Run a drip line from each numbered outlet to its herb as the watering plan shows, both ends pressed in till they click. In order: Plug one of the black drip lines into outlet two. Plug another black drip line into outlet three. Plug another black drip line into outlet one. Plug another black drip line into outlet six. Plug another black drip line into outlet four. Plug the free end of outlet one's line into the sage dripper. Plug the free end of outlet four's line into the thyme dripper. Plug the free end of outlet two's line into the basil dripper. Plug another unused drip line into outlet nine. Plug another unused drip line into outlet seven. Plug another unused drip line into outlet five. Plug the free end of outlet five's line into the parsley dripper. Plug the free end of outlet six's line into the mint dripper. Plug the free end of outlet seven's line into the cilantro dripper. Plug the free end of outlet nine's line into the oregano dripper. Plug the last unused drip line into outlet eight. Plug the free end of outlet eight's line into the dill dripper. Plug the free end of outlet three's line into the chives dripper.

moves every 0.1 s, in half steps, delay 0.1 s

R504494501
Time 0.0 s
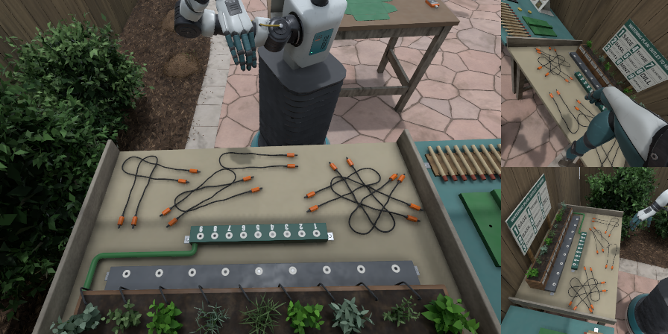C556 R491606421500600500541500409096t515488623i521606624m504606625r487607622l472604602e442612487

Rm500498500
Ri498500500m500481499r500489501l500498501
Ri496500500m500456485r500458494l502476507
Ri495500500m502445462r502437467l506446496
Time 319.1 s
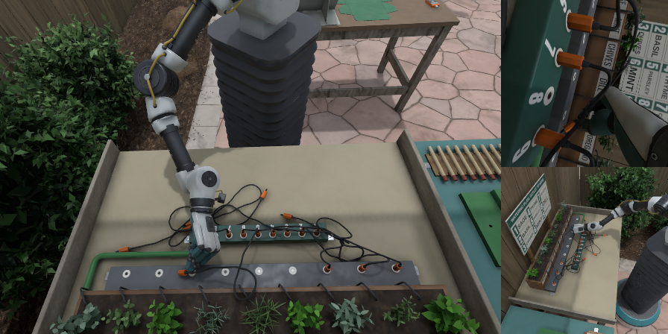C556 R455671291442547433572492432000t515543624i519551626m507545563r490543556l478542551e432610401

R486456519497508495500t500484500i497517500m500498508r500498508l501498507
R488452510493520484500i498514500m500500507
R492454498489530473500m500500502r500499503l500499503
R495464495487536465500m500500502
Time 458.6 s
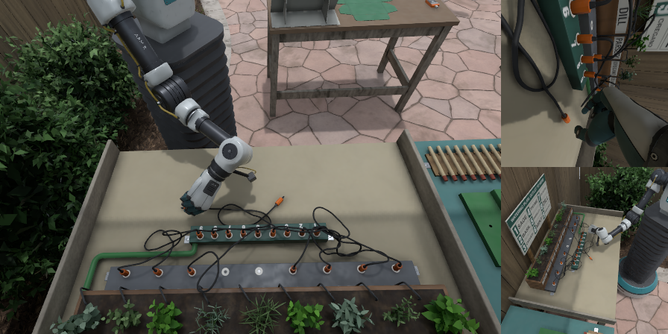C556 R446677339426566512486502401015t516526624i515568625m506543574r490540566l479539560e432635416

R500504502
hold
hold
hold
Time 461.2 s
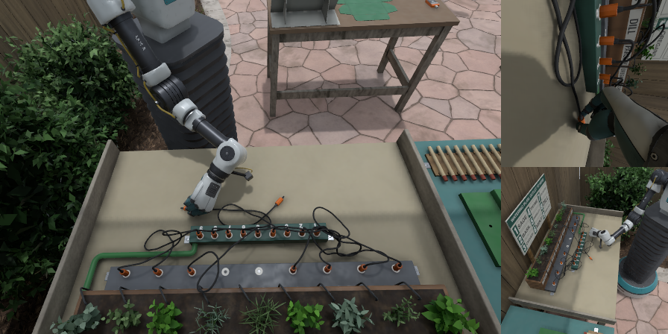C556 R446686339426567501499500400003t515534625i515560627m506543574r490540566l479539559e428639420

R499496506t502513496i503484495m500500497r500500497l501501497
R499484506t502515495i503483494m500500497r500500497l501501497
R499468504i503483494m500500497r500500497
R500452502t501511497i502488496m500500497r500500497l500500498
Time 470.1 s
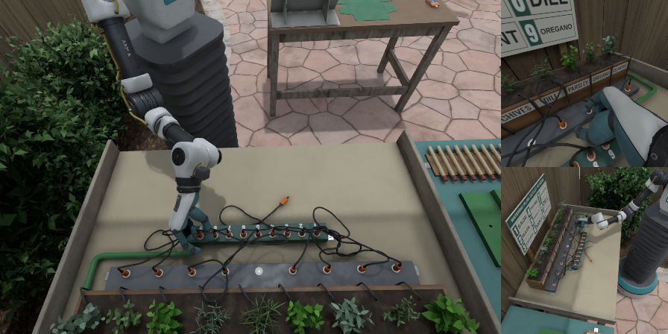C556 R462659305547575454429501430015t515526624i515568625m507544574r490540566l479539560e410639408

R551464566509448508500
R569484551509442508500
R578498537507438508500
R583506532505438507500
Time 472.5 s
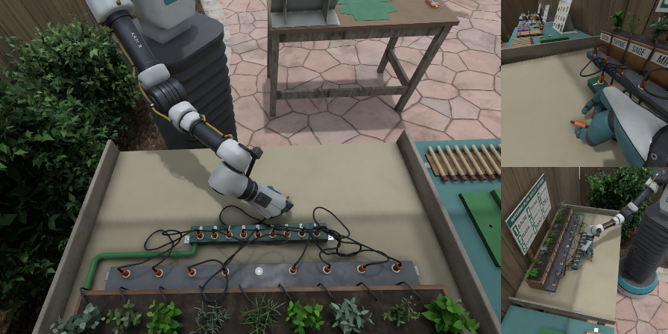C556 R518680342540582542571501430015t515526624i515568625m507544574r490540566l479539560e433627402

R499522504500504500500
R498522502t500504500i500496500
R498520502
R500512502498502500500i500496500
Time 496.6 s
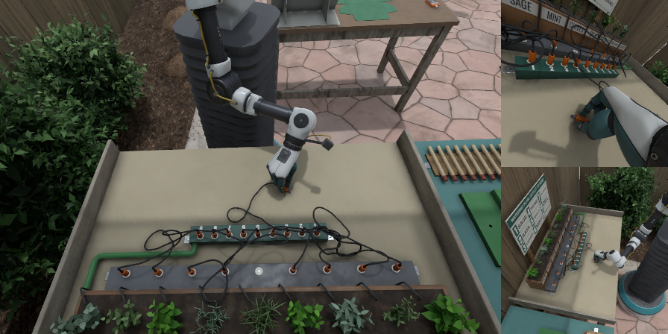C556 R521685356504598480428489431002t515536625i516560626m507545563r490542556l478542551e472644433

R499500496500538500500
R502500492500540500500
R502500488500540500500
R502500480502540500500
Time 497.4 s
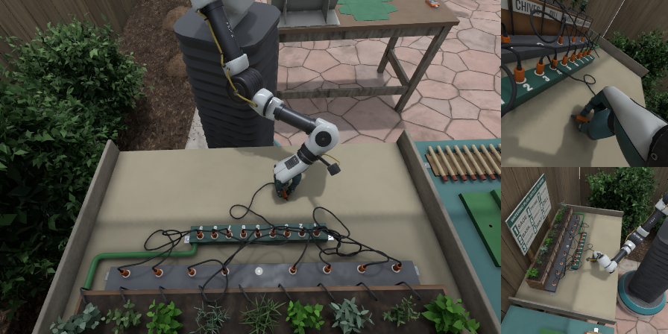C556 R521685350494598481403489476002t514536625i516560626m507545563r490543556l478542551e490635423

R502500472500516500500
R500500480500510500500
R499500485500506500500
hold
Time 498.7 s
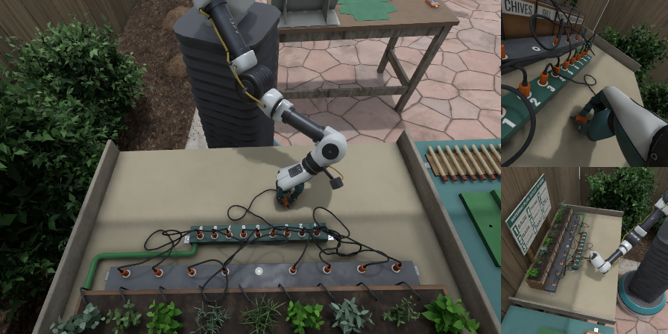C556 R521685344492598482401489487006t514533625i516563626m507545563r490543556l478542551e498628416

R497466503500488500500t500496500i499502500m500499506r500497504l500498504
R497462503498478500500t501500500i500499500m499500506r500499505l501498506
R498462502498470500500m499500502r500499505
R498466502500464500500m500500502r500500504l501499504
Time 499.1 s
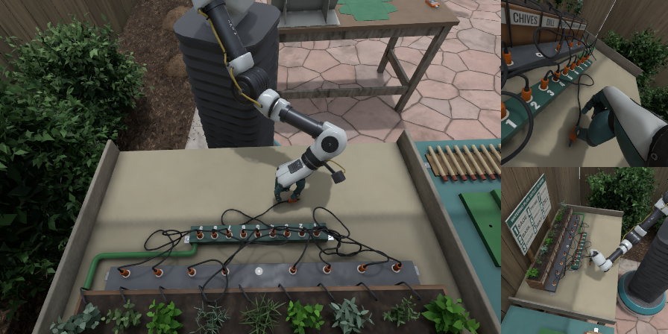C556 R521679344493598481403489479016t515525624i515569626m507544570r490540561l478540556e494631417

R498470502500462500500m500500502
R497478503500468500500r500500501l500500501
R499484504500476500500m500500502r500500501
R499490504500486500500
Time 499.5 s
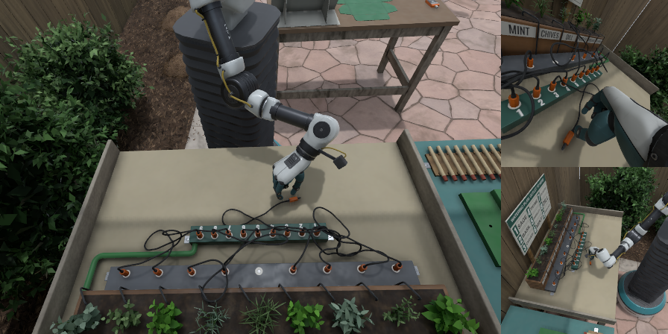C556 R521673344498598480411489456015t515526624i515568625m506544572r490540565l479539559e486635419

Rm500500501
R500496502m500499501
hold
Rm500500501
R500496502498498498500
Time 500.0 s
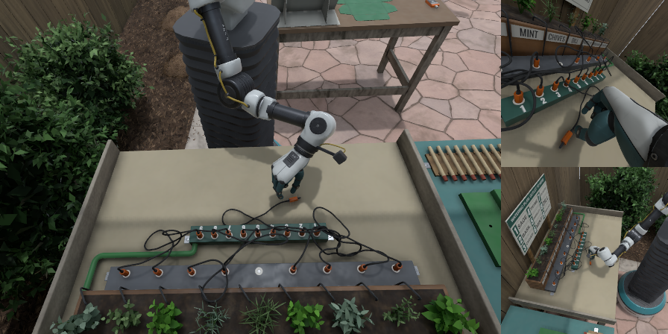C556 R521673344499598480413490451014t515526624i515568625m506543574r490540566l479539559e483636420

R500492500499492496500
R502488500498482491500
R504482501496474489500
R504484501497466485500
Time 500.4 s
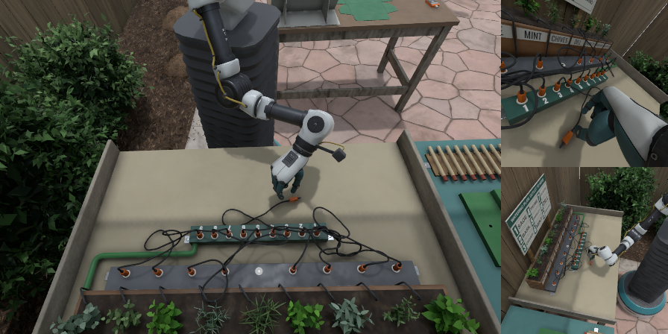C556 R521672343504598479416492446015t515526624i515568625m506544574r490540566l479539559e480637420

R504486501496458483500
R503490503496452481500
R505494505494448480500
R507496506494444480500
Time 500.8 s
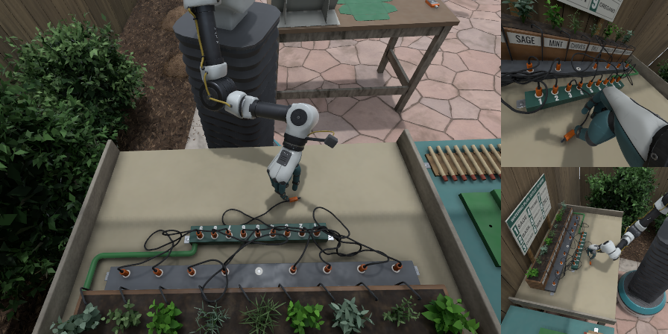C556 R523670343520596480434498425015t515526624i515568625m506544574r490540566l479539559e466639420

R509498506496444481500
R509498506496444481500
R509498506496442481500
R507498508497442483500
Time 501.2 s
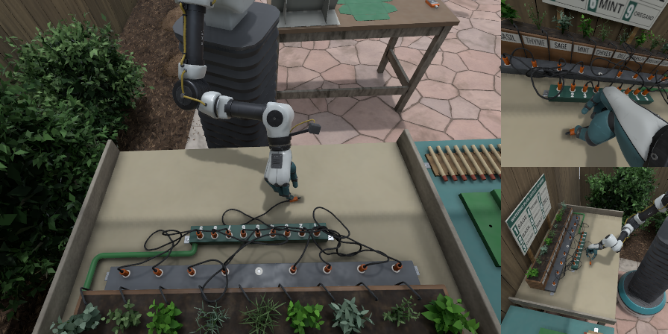C556 R525669344538592489467502406015t515526624i515568625m506544574r490540566l479539559e446634416

R505500507499444484500
R503506505499446484500
R498514500500452482500
R495524495499464484500
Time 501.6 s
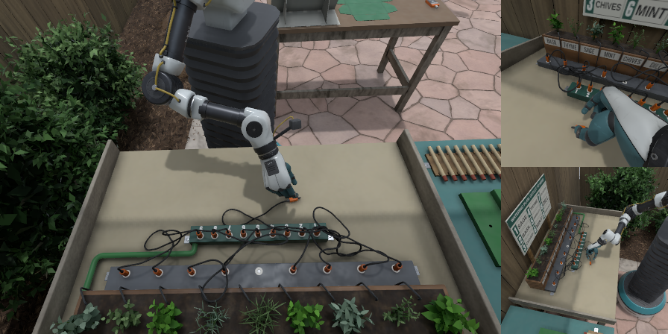C556 R527670346550586505506503400015t515526624i515568625m506544574r490540566l479539559e430621407

R492534490499476487500
R494538491500488492500
R497534493
R500522498
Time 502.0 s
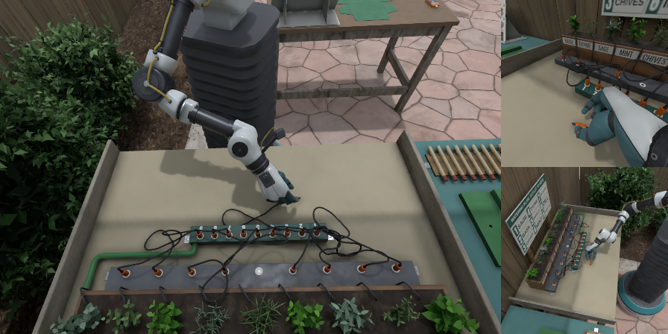C556 R525676345556582515525501403015t515526624i515568625m506544574r490540566l479539559e427619406

hold
R502502502
hold
hold
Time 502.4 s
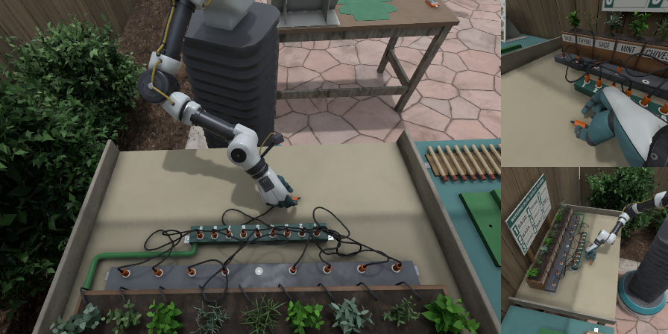C556 R525680345556581515525501403015t515526624i515568625m506544574r490540566l479539559e429621408

R500506502
R500514502
R500522502500502502500
R501524504t500504500i500495500
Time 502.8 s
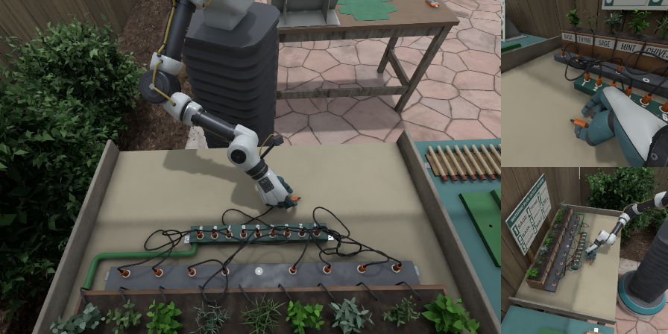C556 R525681345556581515525501403015t515526624i515568625m506544574r490540566l479539559e429623409

R501522504500502500500
R502516502t500504500i500495500
Rt500504500i500495500
Ri500495500
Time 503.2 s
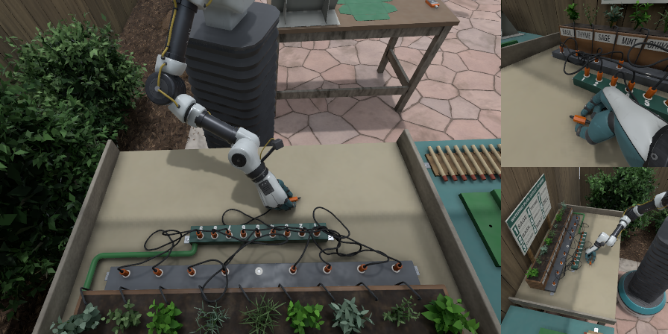C556 R525686345556581515524501403009t516529624i516563625m506544574r490540566l479539559e432626412

Rt499504500i500494500
Rt499504500i500493499
Rt500502500i501493499
Rt500503499i501495498m500500499
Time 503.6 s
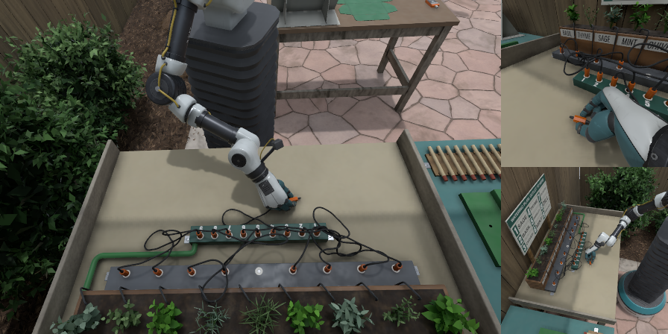C556 R526686345557581514524501403004t515533624i516560626m506544574r490540566l479539559e432626412

Rt500507498i501491497m500500497r500500497l500501498
Rt500508497l501500497
R499504504i501490497m500500497r500500497l501501497
R499504504500498502500t500513496i502486495m500500497r500500497l501501497
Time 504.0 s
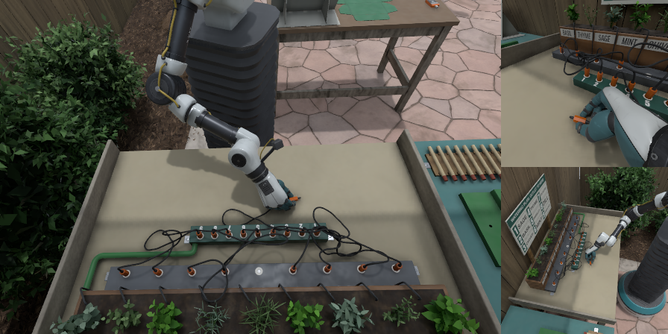C556 R525686345556581515524501403003t516533624i516558626m506544572r490540564l479539558e432626412

R500502502500494502500t501514496i503485495m500500497r500500497
R500502502500486502500i503485494m500500497r500500497l500500498
R500500500502480500500t501514495m500500497r500500497l500500498
R500498498502474500500m500500497l500500498
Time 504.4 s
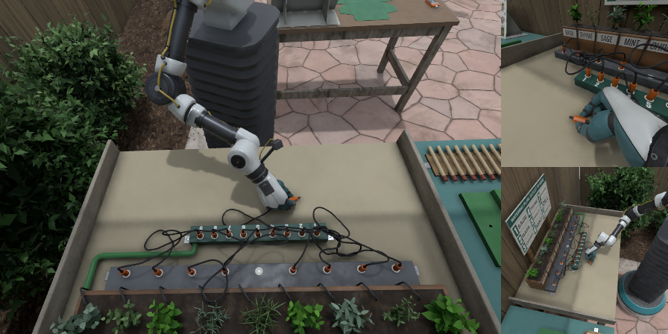C556 R525686345555582517528500404002t516534624i517558626m506544569r490540560l479540555e432625411

R500496498500468502500m500500497r500501497l500501498
R502492498500462502500
R503490497500460502500t500514496m500500497l500501498
R505488497500458500500
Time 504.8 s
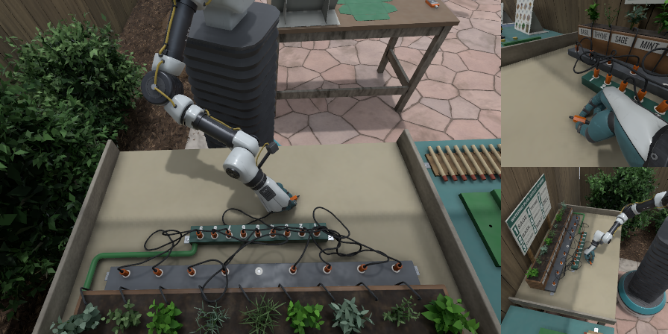C556 R525686345550582528548501412002t516534624i517558625m507544565r490541557l479541552e432620404

R504488499500458500500m500501498r499501499l500501499
R506488499498456500500
R506488499498456502500
R506488501495456503500
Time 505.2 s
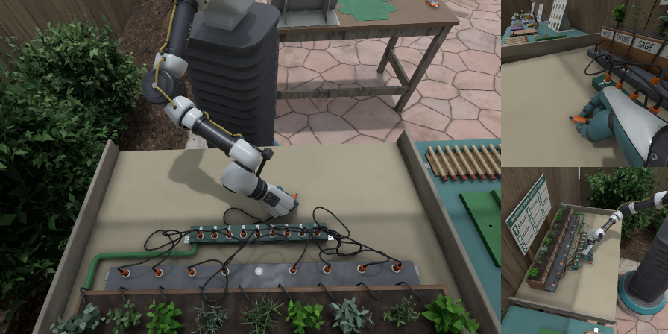C556 R525685344540582541570501429003t515533624i517557625m507545563r490542556l478542551e438615397

R503490503491460506500t501513496i501488496r500501499
R503490503484462509500t501508498i500493498
R503490505479464512500t501507498i500494498m500500501r500501500
R503488507475468513500r500500501l500499501
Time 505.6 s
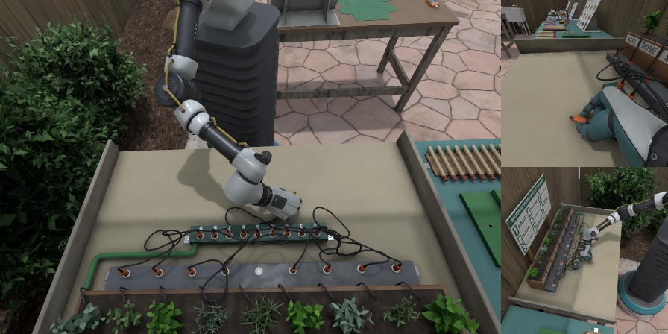C556 R526683344525586545587500452003t515533624i516558626m507545563r490542556l478542551e447616394

R502488509470472514500m500499502
R500488508466476513500r500500501
R502488509463480511500
R502488511461482510500
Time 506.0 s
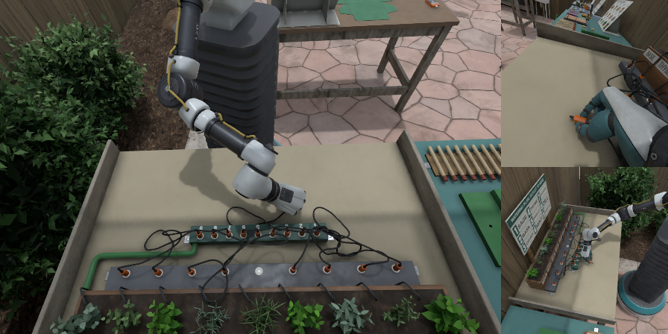C556 R525682345509595531595501470003t516533624i516558626m507544564r490542557l478541552e447616395

R502490511461484510500
R502490511461488508500
R501492513460490508500
R501492513460492508500
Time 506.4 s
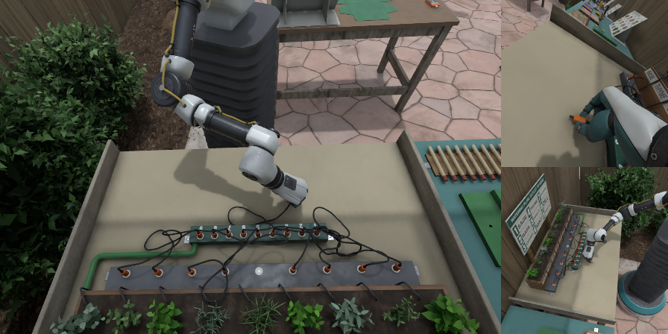C556 R525681345501600505598500481003t516533624i516558626m507544564r490542557l478541552e441617397

R501492513460494508500i501492498l501500501
R501492513458496505500i501493498l501500500
R501494513458498505500i501492498
R501494513458498507500t500509497i502490497m500501499
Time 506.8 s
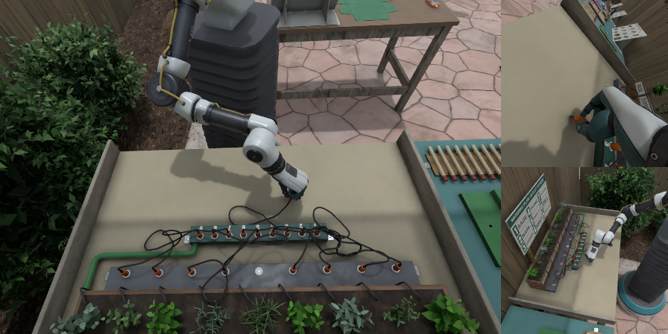C556 R525680346496597476599500485003t516533624i516559626m507544564r490543557l478541552e437621403

R500494510458500507500t500510497i502489496r500500499
R500494508458500507500t500512496i502487495l500501499
R500494508458500507500t500513496i502486495m500500499r500501499
R500494508458500505500t501515495i503485495
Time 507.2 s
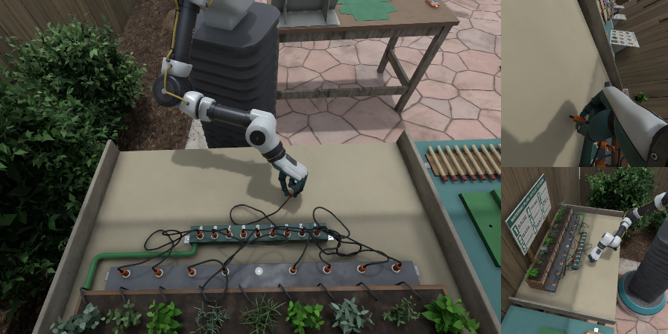C556 R525678347493586450599500486003t516534624i516558625m507545564r490542557l478541551e436630413

R499494506460500506500t500513496i502487496
R501494504466500505500t501515495i502485495
R501494504472500504500t500513496i501488495
R500492502479500504500t500508498i501492497
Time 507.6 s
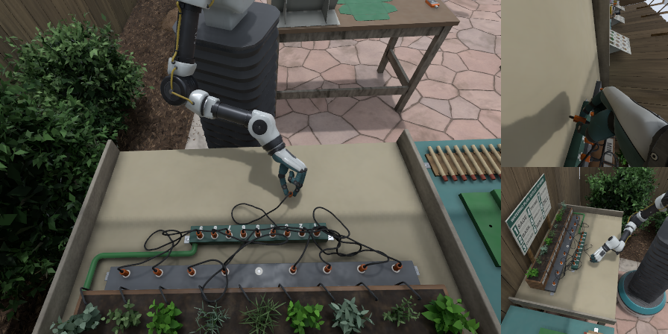C556 R525677347490570429599500486002t516534624i516558626m507545563r490543556l478542551e438636424

R498492500483500503500t500507498i501494498
R500492500489500502500m500500501r500499501l501499501
hold
hold
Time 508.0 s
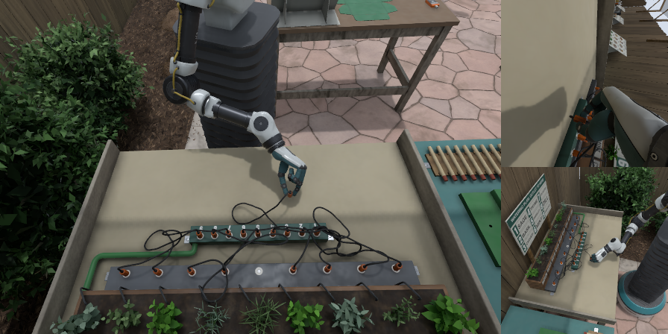C556 R524676347489561421599500486003t516533624i516558626m507545563r490543556l478542551e438638427

hold
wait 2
R498488498498500500500
R497478495
R496466491496502501500
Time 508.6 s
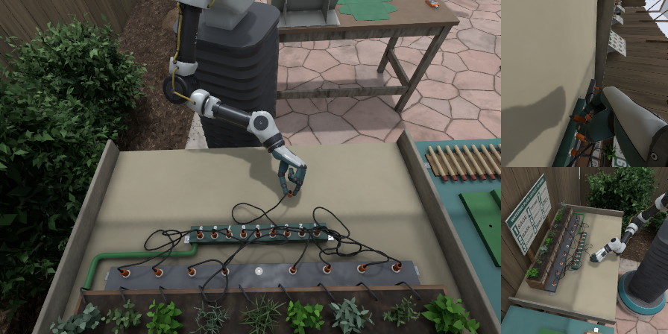C556 R524674346489560421599499486003t516533624i516558626m507545564r490542557l479541552e438637427

R495456487496504501500
R493446476496508501500
R492438470498508502500
R490438459498508502500
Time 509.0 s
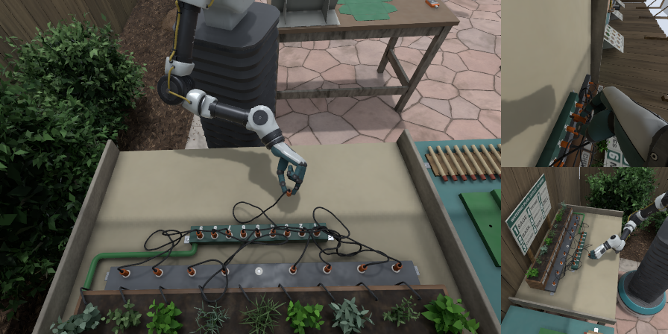C556 R522666343486558420598499482003t516533624i516558626m507545564r490542557l479541552e435634422

R486440450500508500500
R485444444500508500500
R484450439500508500500
R483458435500510502500
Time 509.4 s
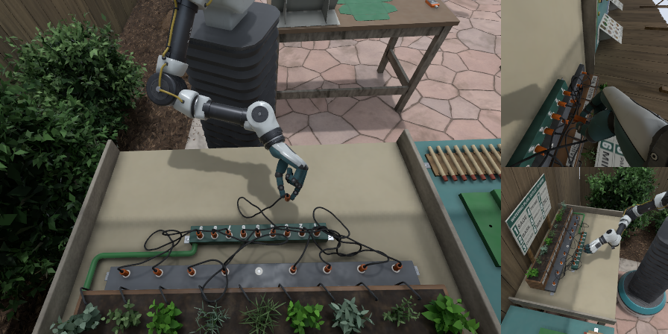C556 R519654332482558421597499477003t516533624i516558626m507545564r490542557l479541552e433625410

R482462433498510502500
R480470430498510500500
R479476428500512500500
R479482426500514500500
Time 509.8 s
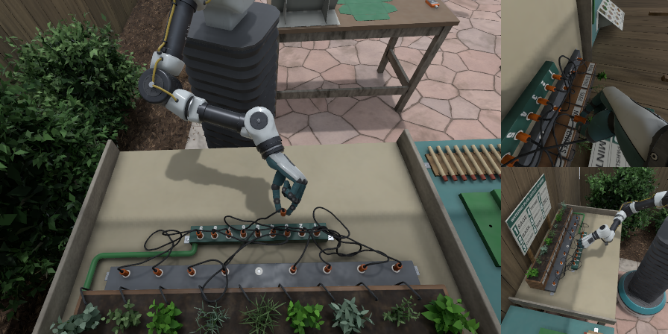C556 R515648318476558422595499470003t516533624i516558626m507545564r490542557l479541552e433616400

R477486426500514500500
R475490427498516500500t500508498i501491497m500500501
R470494430498518502500t500507498i501493498
R468514440500522502500t500508497i501491497
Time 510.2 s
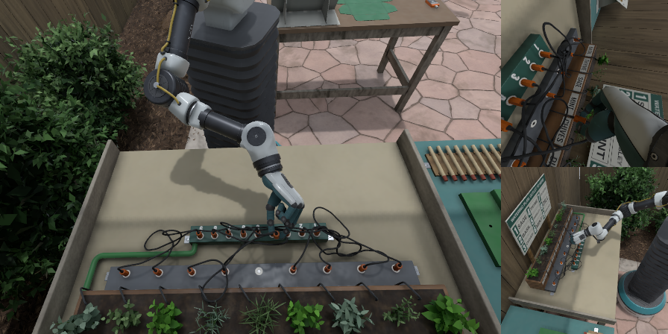C556 R510646302468558425592499460003t516533624i516558626m507545564r490542557l479541552e439615396

R468536450500524500500t501510497i502490497m500500499
R471556465500520500500t501511497i502488496r500501499
R474566476498516500500t501512496i502487495l500501499
R481566492t501514496i502485495
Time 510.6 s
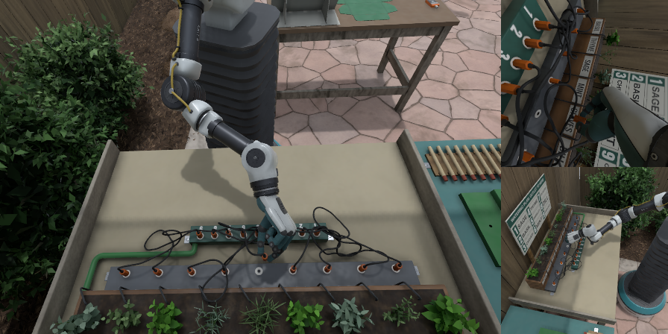C556 R503654293457558431585500447003t516534624i516558626m507545564r490543557l479541552e449619397

R488564499t501509497i502490497m500500499
R491552504t500508498i501492498
R495540503t500506499i501493498
R497528503i501491497m500500501l500499501
